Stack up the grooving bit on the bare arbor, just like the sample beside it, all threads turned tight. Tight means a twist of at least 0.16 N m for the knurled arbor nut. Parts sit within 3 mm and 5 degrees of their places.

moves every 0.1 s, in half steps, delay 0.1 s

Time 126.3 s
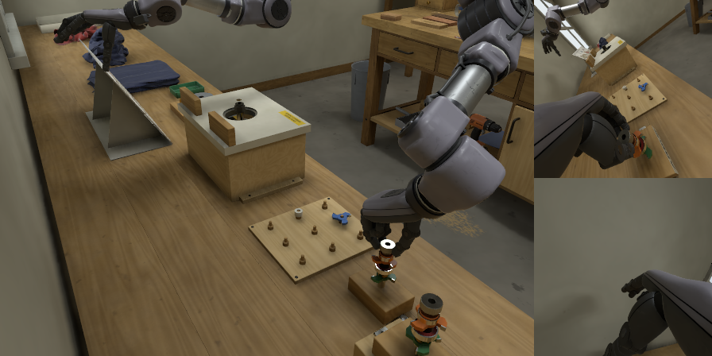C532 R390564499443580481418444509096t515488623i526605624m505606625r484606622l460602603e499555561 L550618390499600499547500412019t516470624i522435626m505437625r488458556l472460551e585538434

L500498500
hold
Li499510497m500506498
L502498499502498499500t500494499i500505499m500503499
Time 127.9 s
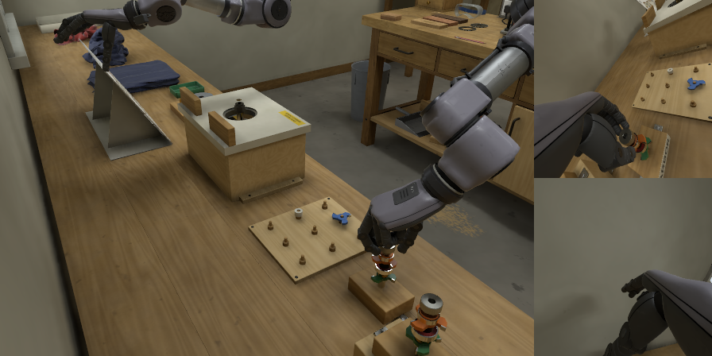C532 R390564499444580481418444509096t515488623i526605624m505606625r484606622l460602603e499555561 L551618390502600501600498503028t515474624i522431626m505432626r488459559l473461554e622531443

L496500500497426504500r500501505l500501504
L496500502496426502500
L496500502498426501500r500500502l500500502
L498500501498420501500
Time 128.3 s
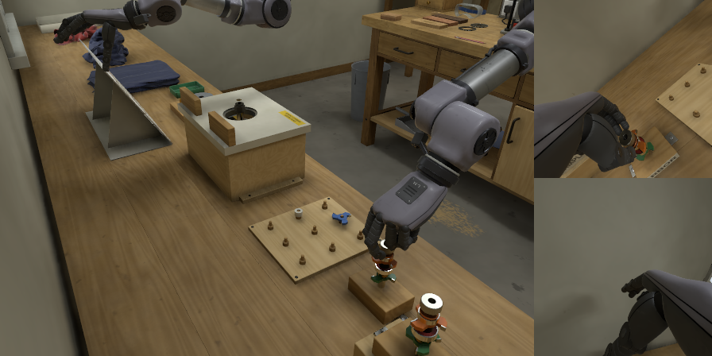C532 R390564499444580481418444509096t515488623i526605624m505606625r484606622l460602603e499555561 L550618390501600501583499555028t515474624i522432625m505432626r489460565l473462558e625537454

L500500500498410501500r500500501
L498500501498410501500
L497500499497418499500
L499500498497436499500
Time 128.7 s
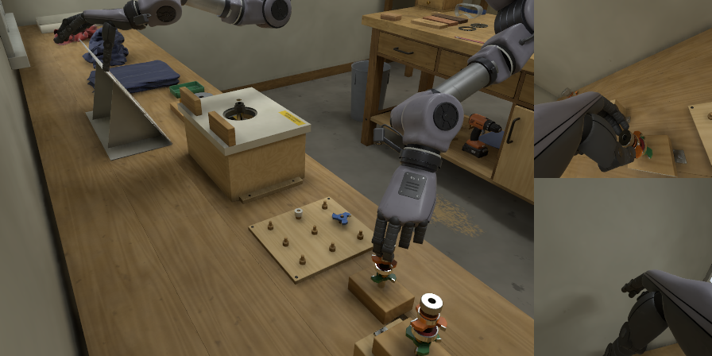C532 R390564499443580481418444509096t515488623i526605624m505606625r484606622l460602603e499555561 L550618390499600501534499594028t515474624i522432625m505432626r489460566l473462559e618548464

L500500500497468499500
L502500499499490498500
hold
hold
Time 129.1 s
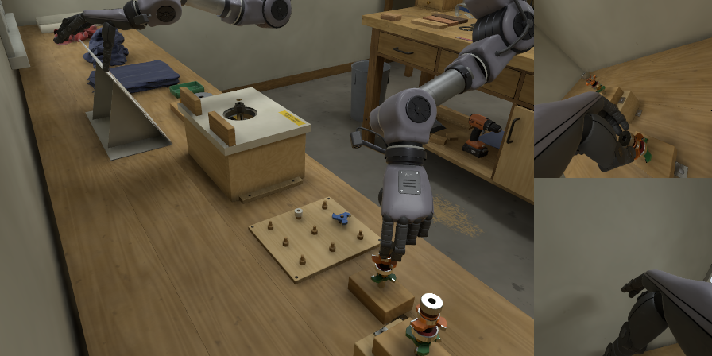C532 R390564499443580481418444509096t515488623i526605624m505606625r484606622l460602603e499555561 L550618390500600500513500599028t515474624i522432625m505432626r489460566l473462559e615550466

L500500500500502500500t500498500i500501500m500503499
L500500500500506500500t500495500i500504500m500506499
L500500500500508500500
L500500500500508500500t500501500i500504500m500505500
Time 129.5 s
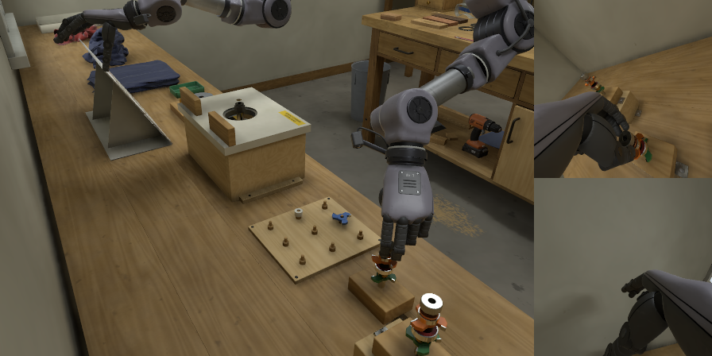C532 R390564499443580481418444509096t515488623i526605624m505606625r484606622l460602603e499555561 L550618390500600500517500599022t515473625i522435625m505437625r489460566l473462559e615550466

L499500498500508500500t500501500i500504501m500504501
L500500500500508500500i500504500m500499500
L500500500500506500500i500505500
L500500500500510500500t500492498i500504498m500504498
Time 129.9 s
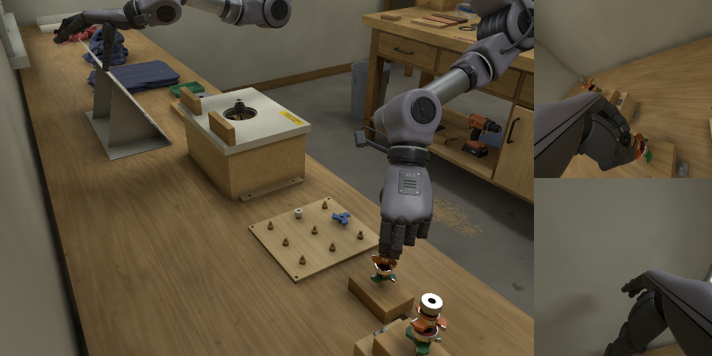C532 R390564499443580481418444509096t515488623i526605624m505606625r484606622l460602603e499555561 L550618390500600500522500597022t515474625i522437626m505437625r489460566l473462559e617549465

L500500500500528500500t502479494i499510496m500511496r500500498l500500498
L501500502500544500500t502477493i499511496m500512496r500500497
L500500500500554500500t502475492i499513496m500512496l500500497
L500500500500556500500t501473490i499515495m500513494r500500497
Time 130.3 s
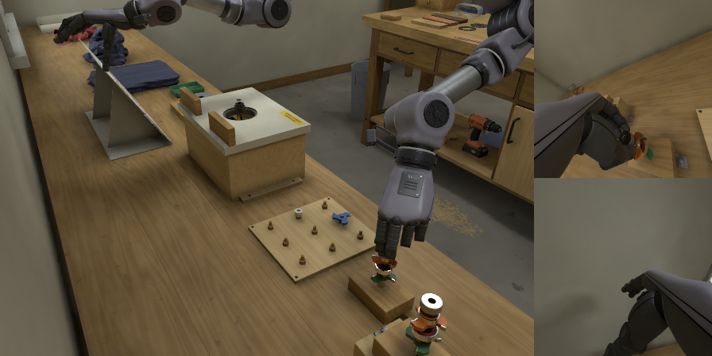C532 R390564499444580481418444509096t515488623i526605624m505606625r484606622l460602603e499555561 L550618390500600500549500587017t518471624i522438625m505441625r489460563l473462557e621544462

L500498500501556502500t500470488i499517494m500514494r500500497l500500498
L498500501501554502500t499467486i498519493m500515493l500500498
L498500501500540500500t498466485i498520492m500515492r500500497l500500498
L498498501500528500500l500500498
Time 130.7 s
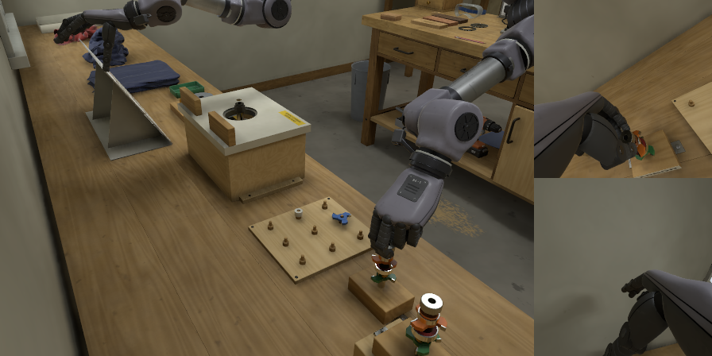C532 R391564499444580481418444509096t515488623i526605624m505606625r484606622l460602603e499555561 L550618390500600500577500564016t517471624i522437626m505443624r489460560l473462555e625538455

L497500504500522500500t500466485r500499497l500499498
L497500504502520499500
L498500501500494500500i498522491m500512494r500499498l500499498
hold
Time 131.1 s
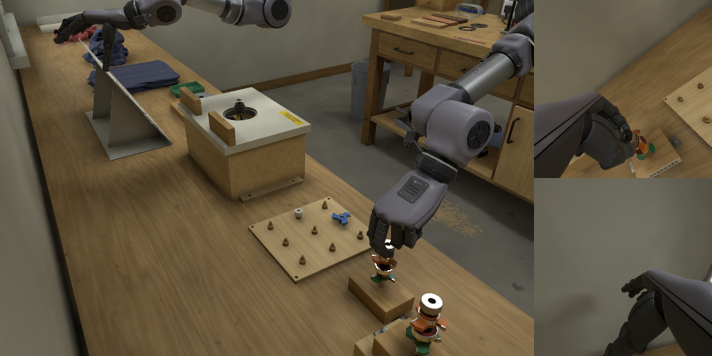C532 R391564499443580481418444509096t515488623i526605624m505606625r484606622l460602603e499555561 L551618389500600500581500558015t517470624i522437626m505445624r488459557l473461553e625537453

L498500501500494500500
L498500501m500511494r500499499l500499499
hold
Lt500480494i499512496m500506497
Lt500498500i500501500m500501500r500501501l500501500
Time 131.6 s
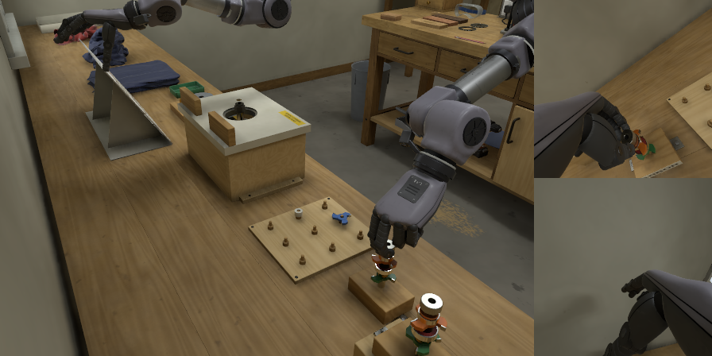C532 R390564499443580481418444509096t515488623i526605624m505606625r484606622l460602603e499555561 L550618389500600500580500560016t516471624i522437626m505444624r488458556l472460551e625537454

L498498501t500501500i500499500m500499500l500501501
hold
Lt500500499i500499499m500499499
Li500499500
Lt500503500i500496500m500496500
Lt499507500i501493500m500487500r500501504l500501503
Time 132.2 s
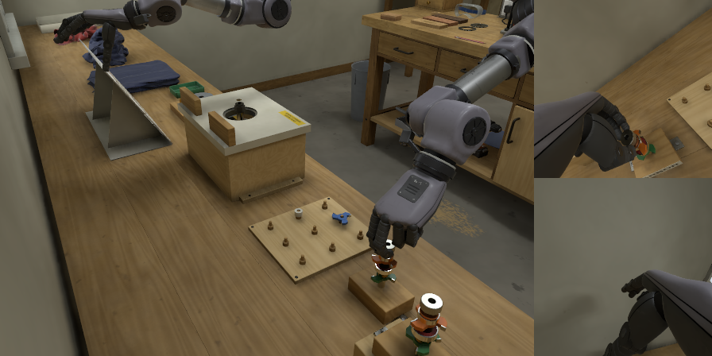C532 R390564499443580481418444509096t515488623i526605624m505606625r484606622l460602603e499555561 L550618389500600500580500560021t516474624i522434626m505442624r488459557l473461552e625537454

Lt499509500i501491500m500481501r500501506l500501505
Lt499510500i501490500m500483501
Lt500510500i501490500m500488501r500500505l500500504
Lt500510500i501489500m500491500l500500503
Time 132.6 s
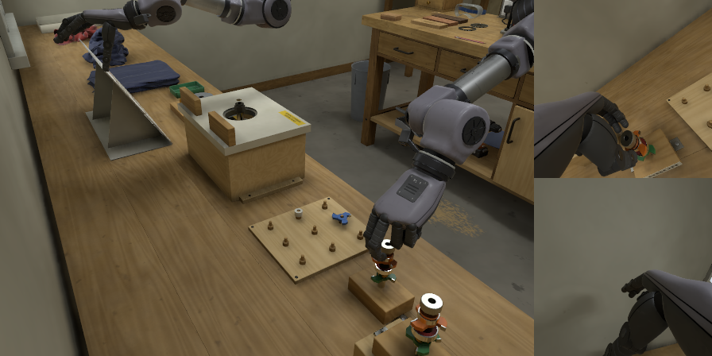C532 R390564499443580481418444509096t515488623i526605624m505606625r484606622l460602603e499555561 L550618390500600500580500560045t515483624i523424626m505423625r489460563l473462557e625537454

Lm500493500r500500503
hold
hold
hold
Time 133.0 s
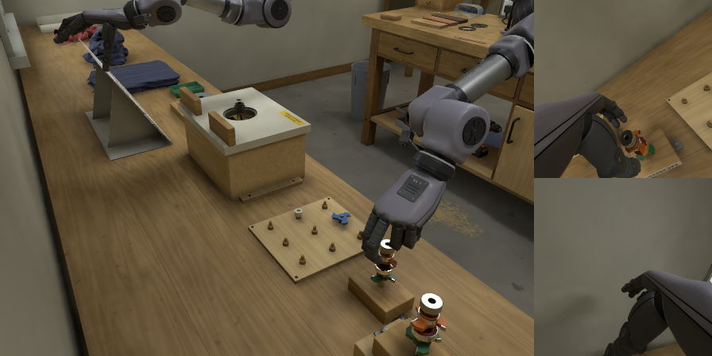C532 R390564499443580481418444509096t515488623i526605624m505606625r484606622l460602603e499555561 L550618390500600500580500560062t515492624i524415626m505415625r489460566l473462559e625537454

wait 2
L500498500
hold
L500492500
L500480500
L501464502496496502500
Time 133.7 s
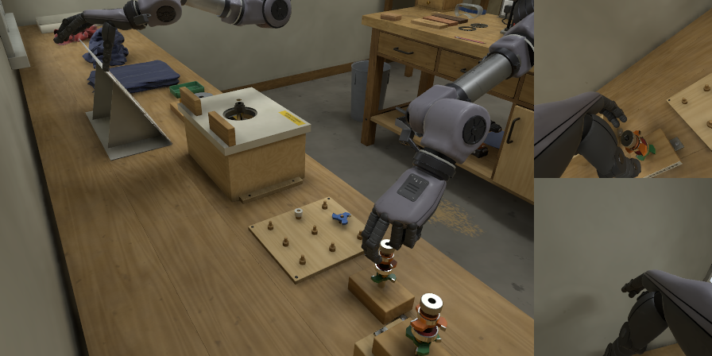C532 R390564499443580481418444509096t515488623i526605624m505606625r484606622l460602603e499555561 L550617390500600500580500560062t515492624i524415626m505415625r489460566l473462559e627535453

L502448508490486503500
L507440521484476504500
L510436540480470509500
L513438554479466511500
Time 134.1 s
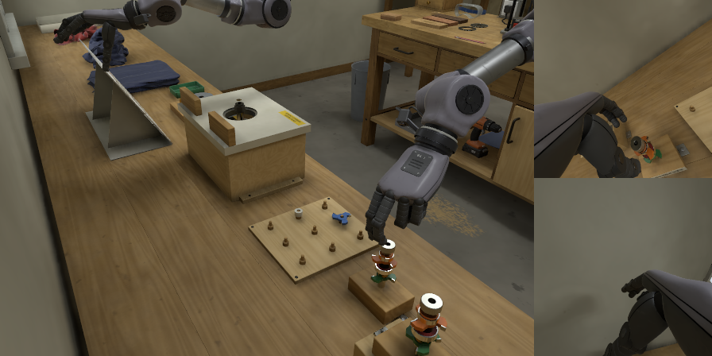C532 R390564499444580481418444509096t515488623i526605624m505606625r484606622l460602603e499555561 L551605392499600491572507569062t515492624i524415626m505415625r489460566l473462559e636526453

L515448560476462515500
L513460557475464516500
L512470548479468516500
L508478532486476512500
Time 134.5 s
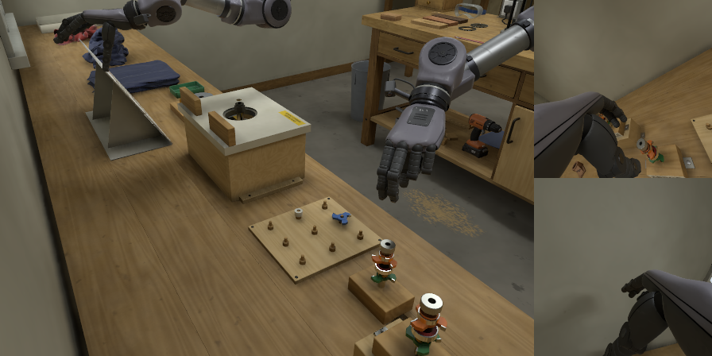C532 R390564499444580481418444509096t515488623i526605624m505606625r484606622l460602603e499555561 L554594404493596473549527583062t515492624i524415626m505415625r489460566l473462559e642528466

L504488516492486507500
hold
L502500499
hold
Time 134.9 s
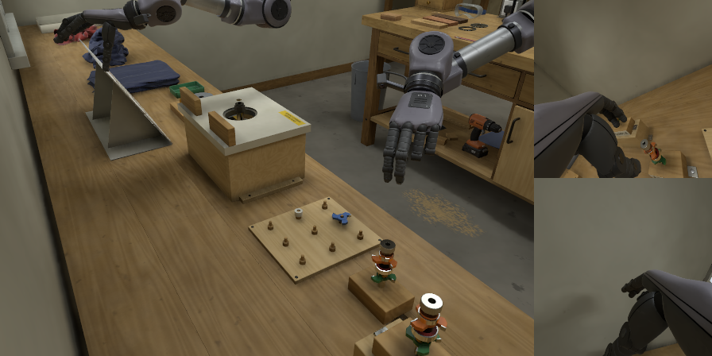C532 R390564499443580481418444509096t515488623i526605624m505606625r484606622l460602603e499555561 L555592407491594467541534585062t515492624i524415626m505415625r489460566l473462559e642530471

hold
hold
hold
hold
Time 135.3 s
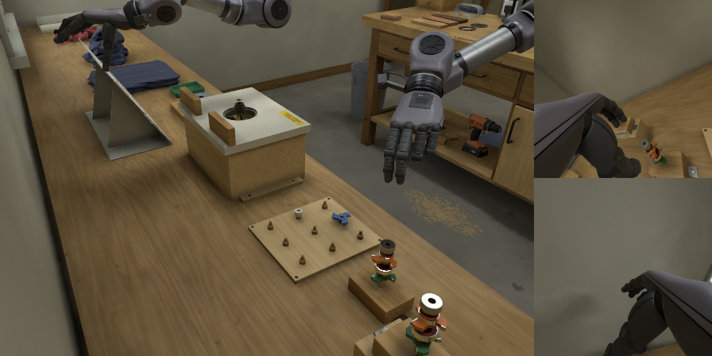C532 R390564499443580481418444509096t515488623i526605624m505606625r484606622l460602603e499555561 L555592407491594467541533585062t515492624i524415626m505415625r489460566l473462559e642530470

hold
hold
hold
hold
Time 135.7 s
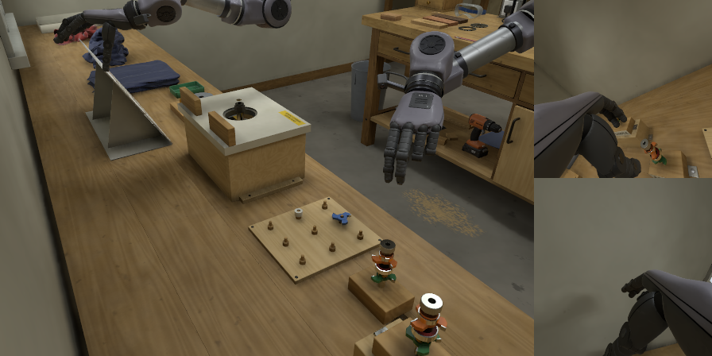C532 R390564499443580481418444509096t515488623i526605624m505606625r484606622l460602603e499555561 L555592407491594467541533585062t515492624i524415626m505415625r489460566l473462559e642530470

done
